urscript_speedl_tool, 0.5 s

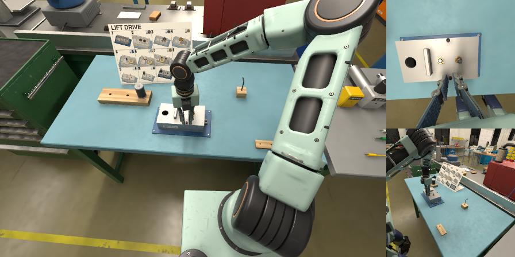R -28 604 431, 0 100 0, 99 0 13, 17. Base. Camera 692, 0 84 54, 100 0 0

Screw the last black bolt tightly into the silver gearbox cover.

speedl(in_tool([0.002, 0.000, 0.002, 0.00, 0.00, -0.01]), a=5)
rq_move(255)
set_base([0.000, 0.000, 0.000])
